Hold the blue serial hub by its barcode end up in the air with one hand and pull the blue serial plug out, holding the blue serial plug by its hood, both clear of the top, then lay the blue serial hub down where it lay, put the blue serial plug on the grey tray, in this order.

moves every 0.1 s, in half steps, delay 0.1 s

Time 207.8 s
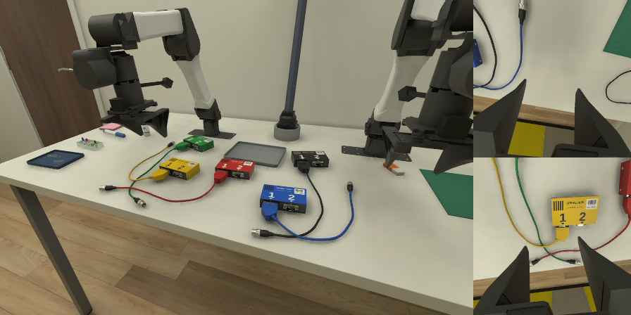C526 R441552398500600499593499462075 L579552344499600500593501463075

hold
L497502500500504500500
L493502501500508503500
L484506503497518505500
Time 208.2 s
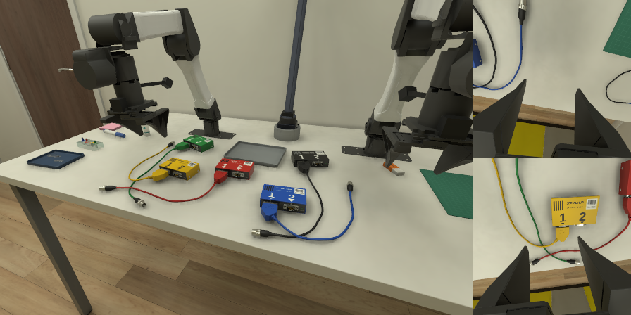C526 R441552398500600499593499462075 L579552344499600500592501462075

L474510507495528510500
L465512509494536511500
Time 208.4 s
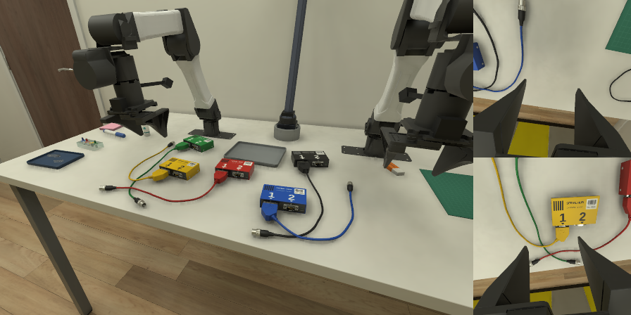C526 R441552398500600499593499462075 L577553344498600499590502456075

L463512509495540512500
L461514510493542514500
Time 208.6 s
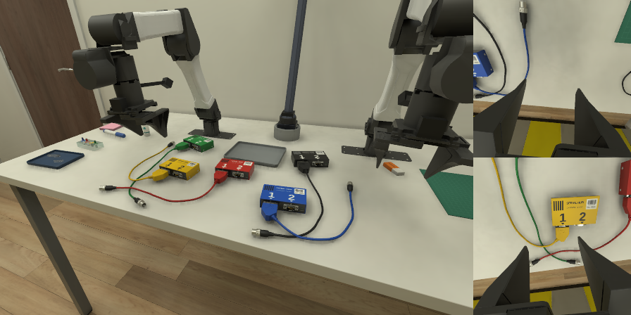C526 R441552398500600499593499462075 L574554345494600498584504446075

L461514513493542514500
L461514513493542514500
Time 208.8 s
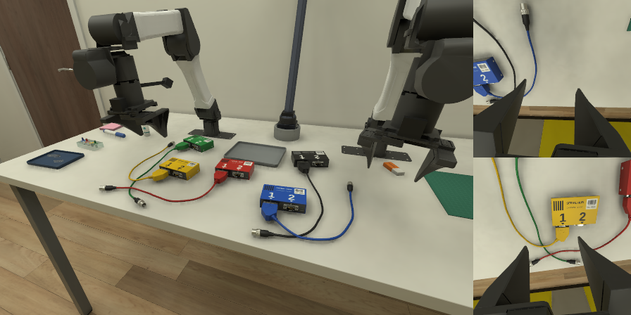C526 R441552398500600499593499462075 L571555346490599497576506435075

L460514512493544514500
L458514510493544514500
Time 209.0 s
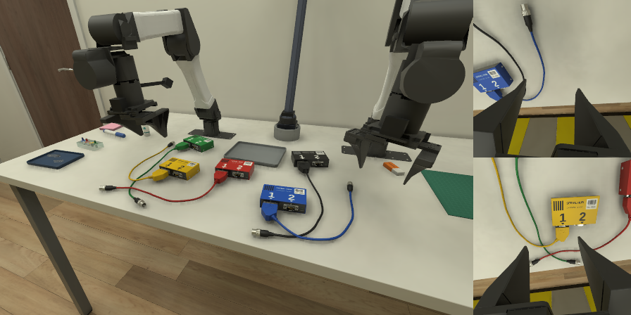C526 R441552398500600499593499462075 L567557347485599497566507426075

L458514510493544514500
L458514510493542514500
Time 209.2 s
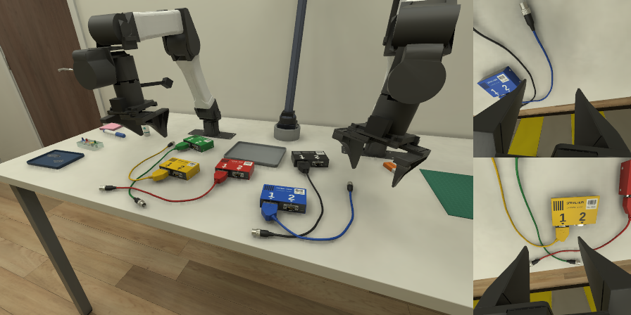C526 R441552398500600499593499462075 L564558348481598497555508417075

L458514510493544514500
L457514511493544514500
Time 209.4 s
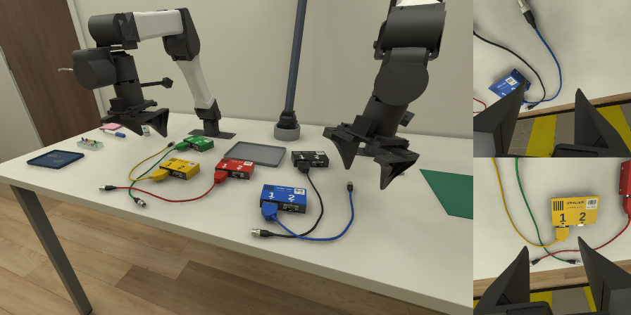C526 R441552398500600499593499462075 L560559349477597498543509410075

L458514513493544514500
L458514513493542514500
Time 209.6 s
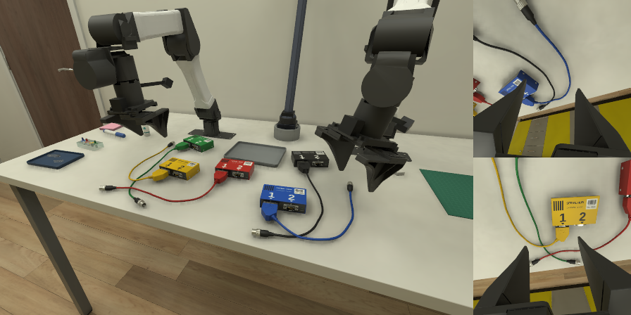C526 R441552398500600499593499462075 L556561350473596500530508405075

L460514512493542514500
L458514510492544515500
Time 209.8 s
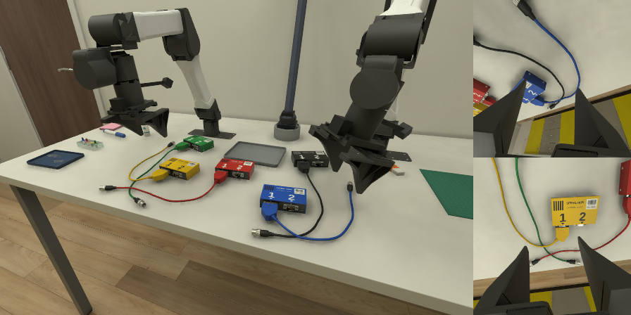C526 R441552398500600499593499462075 L552562351469595502517507402075

L458514510492544515500
L460512512493542514500
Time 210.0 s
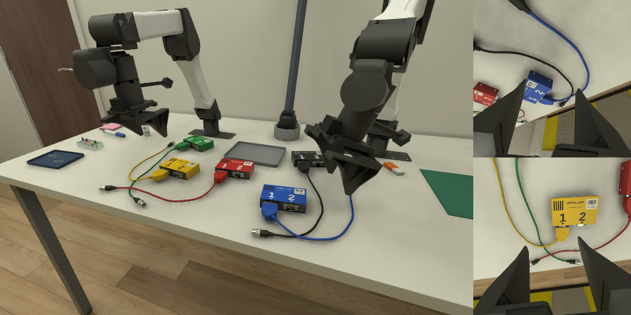C526 R441552398500600499593499462075 L549564352465594504503505400075

L461510513495540512500
L467510511496534511500
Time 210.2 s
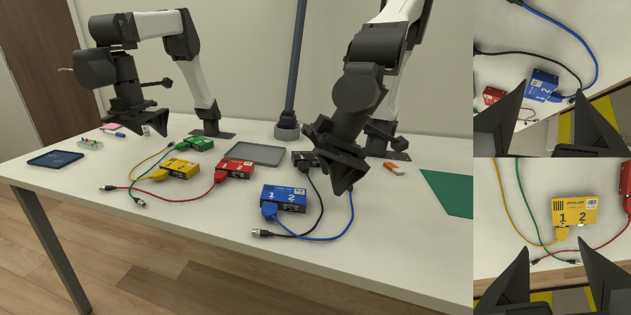C526 R441552398500600499593499462075 L545565353462592507489503401075

L475510508497526508500
L484506506498516507500
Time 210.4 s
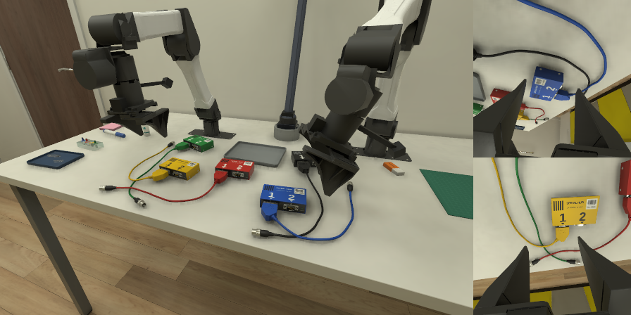C526 R441552398500600499593499462075 L542565353460591509479501402075

hold
hold
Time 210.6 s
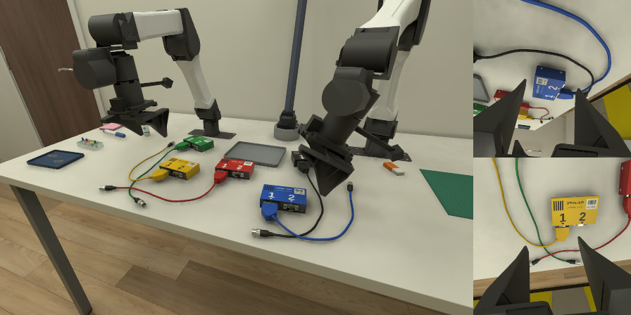C526 R441552398500600499593499462075 L541566354459591510475500403075

hold
L490508501500502500500
L483518502
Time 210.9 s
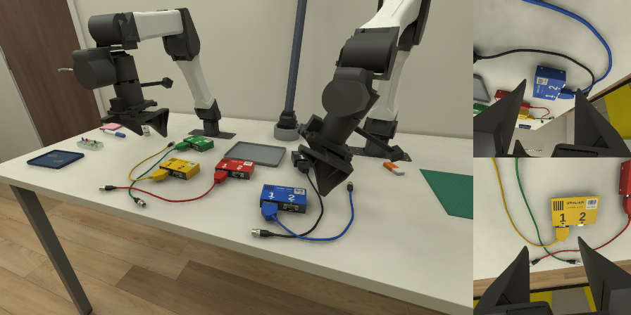C526 R441552398500600499593499462075 L541566354459591511475500403075

L474530504502504499500
L471538507
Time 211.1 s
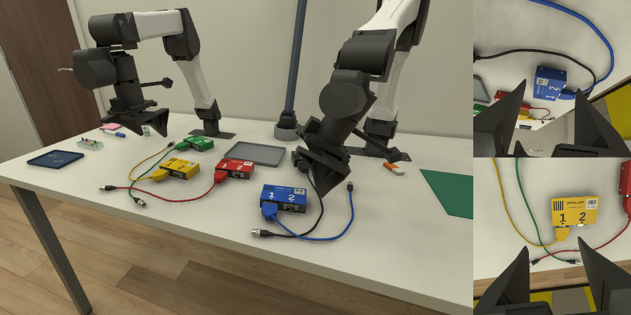C526 R441552398500600499593499462075 L540567354460591511474500403075

L474540507500502497500
L480536504
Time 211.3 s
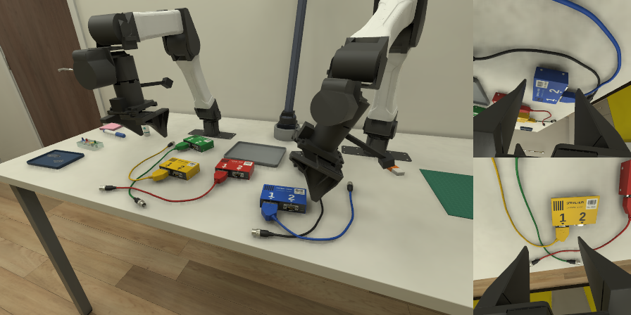C526 R441552398500600499593499462075 L538570355460591512473501404075

L484534503
L487530503
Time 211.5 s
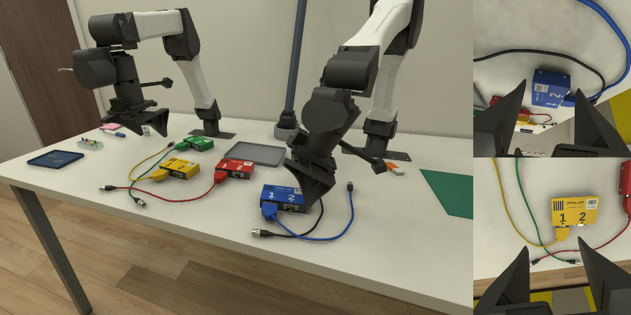C526 R441552398500600499593499462075 L535574355461591512472501404075

L489524502
L493518501
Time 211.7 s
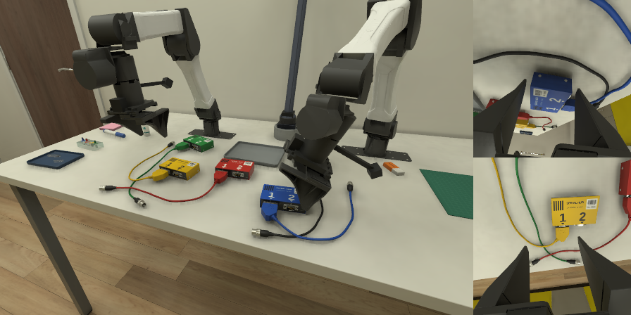C526 R441552398500600499593499462075 L534576356461591512472501404075

hold
hold
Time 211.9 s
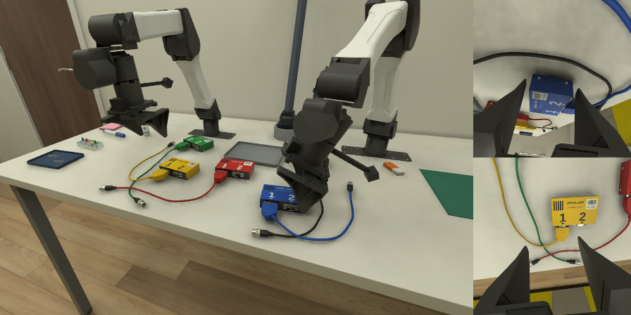C526 R441552398500600499593499462075 L533578356461591512472501404075

hold
L499504498500498500460
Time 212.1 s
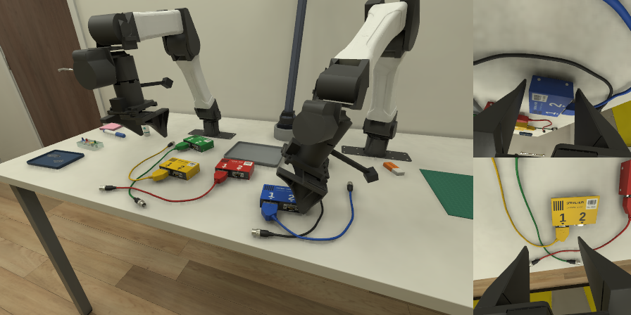C526 R441552398500600499593499462075 L533578356461591513472501404075

L499504498500498500460
L500504500500500500460
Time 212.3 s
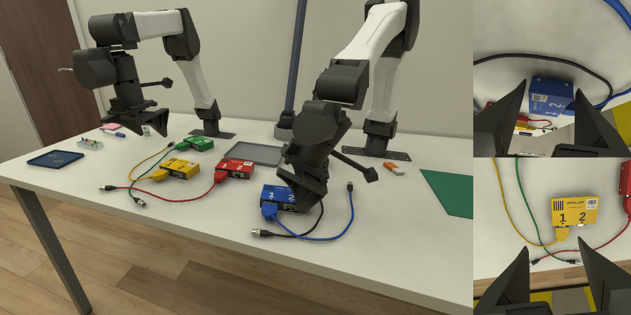C526 R441552398500600499593499462075 L533579356460591512472501404064

L499504498499500498490
L499504498499500498490
L499504498499500498490
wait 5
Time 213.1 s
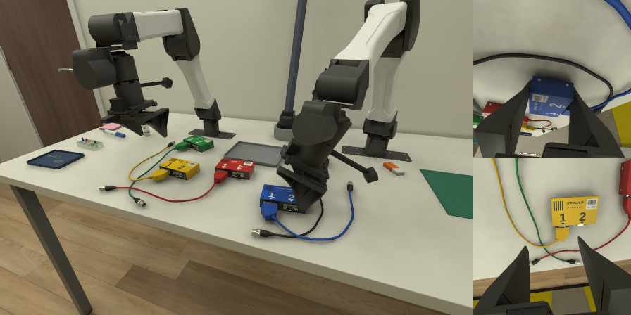C526 R441552398500600499593499462075 L533579356461591513472501404060

R510500494499500496500 L500498497
R526498485496498490500 L500490497
R548496473493498480500 L502478499500500503500
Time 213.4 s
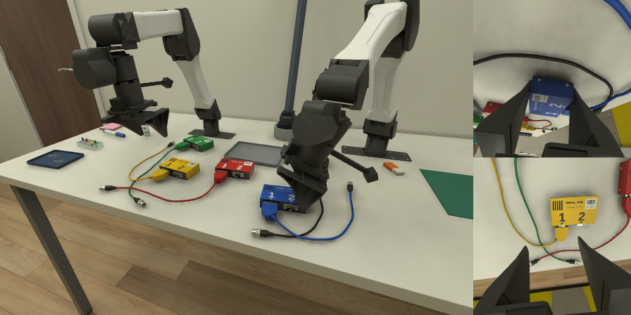C526 R442552398502600498593498463075 L533578356461591513472502404060

R570494462489498470500 L504468499501500507500
R586492456488498462500 L507458502503500516500
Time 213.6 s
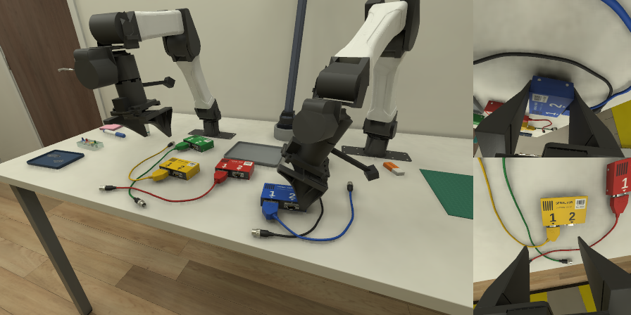C526 R447551395508600496593491464075 L534577356461591513473502404060

R592492453487496458500 L511454504506500524500
R594492452487496458500 L515454508508500533500
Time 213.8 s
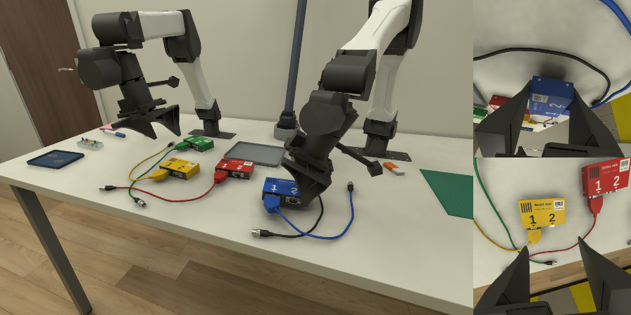C526 R455551391521598492591478465075 L535573356457589513473502404060

R594490449487496458500 L517456507509502537500
R593488448487496458500 L517458507510502539500
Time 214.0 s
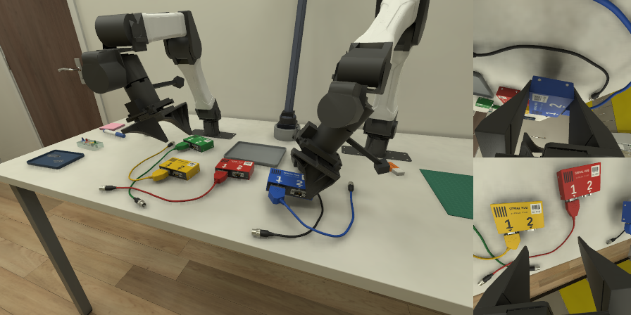C526 R464550387534593488588464468075 L537569357448584516473502404060

R593486448486496459500 L515462505510502536500
R594488449486496459500 L510468505507500529500
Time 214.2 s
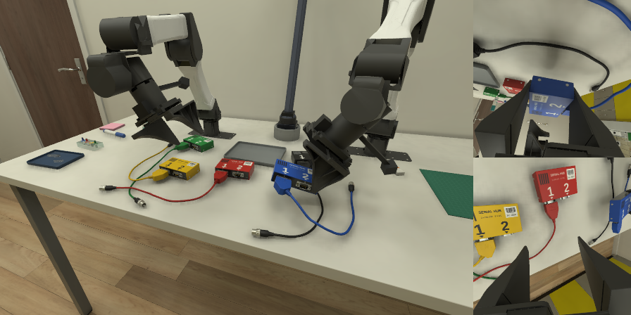C526 R472549382546588485583452471075 L539566358440578518473502404060

R594490449484496458500 L504476502503500521500
R592490451486496457500 L498482501502502514500
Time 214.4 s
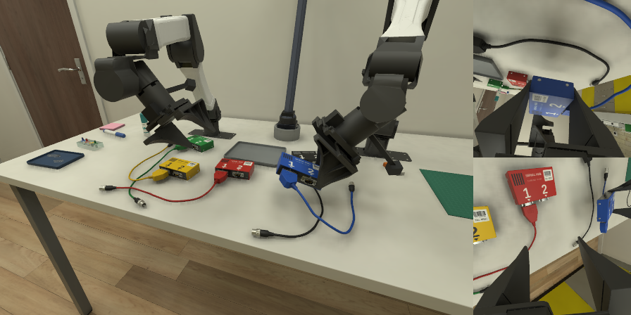C526 R481548378557580482576440475075 L541564358434573520474502404060

R594490452487496458500
R592488451487496458500
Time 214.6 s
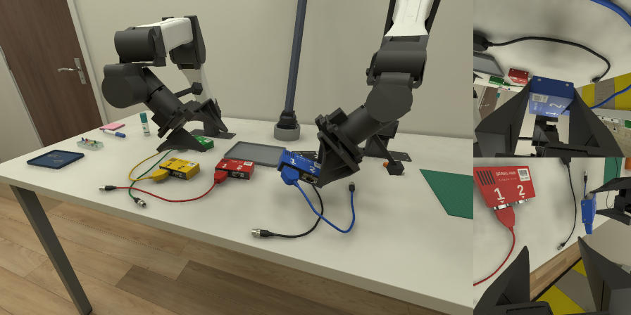C526 R490547373568571479567429479075 L541563358433571520474502404060

R591488452487496458500
R588488455487496458500
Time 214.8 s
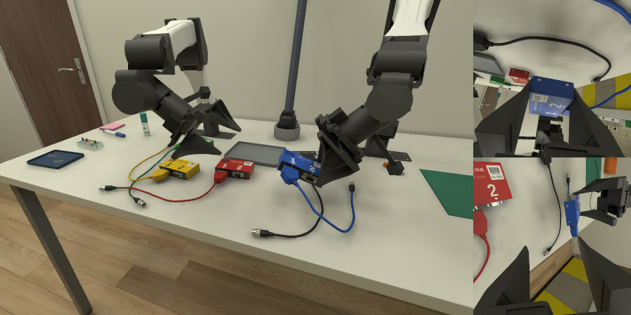C526 R498546369576560477558420482075 L541563358432571520473502404060

R582490460488496462500
R566494469492496470500
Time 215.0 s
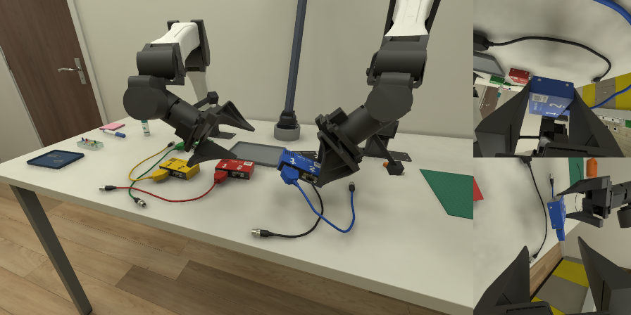C526 R506545364584549476547413487075 L542563358432571520473502404060

R548496479494496478500
R529498491
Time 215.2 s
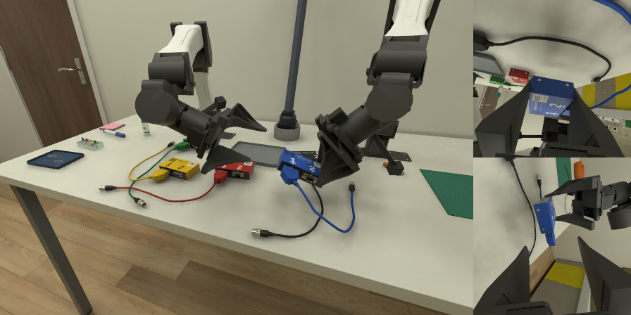C526 R512544362588541475540409489075 L541563358432571520473502404060

hold
hold
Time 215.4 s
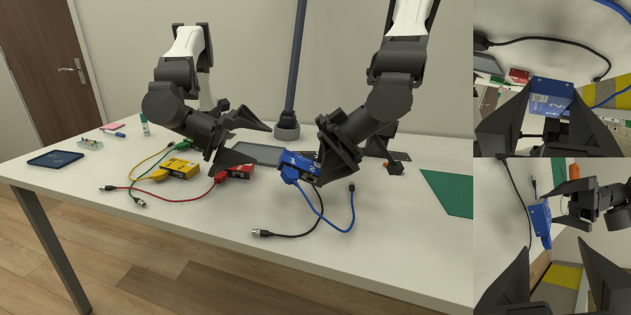C526 R514544361589538476537408491075 L542563358432571520473502404060

hold
R506508492500500497500
R513516481500502497461
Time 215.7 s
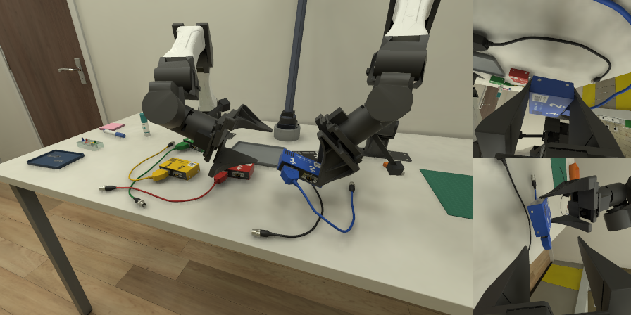C526 R514544361589538476537408491075 L542563358432571520473502404060

R519526467499502496500
R527534458499504496500
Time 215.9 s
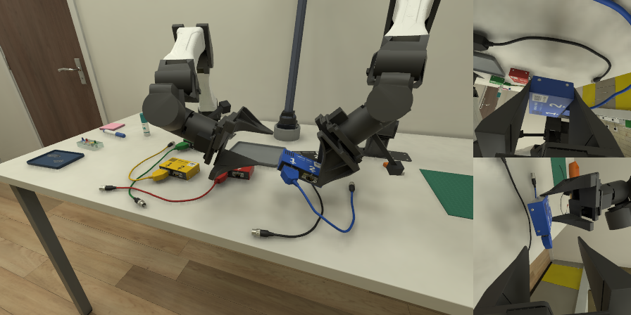C526 R515545359589538475537407490073 L541563358432571520473502404060

R530540452498504494500
R533540452499504496500
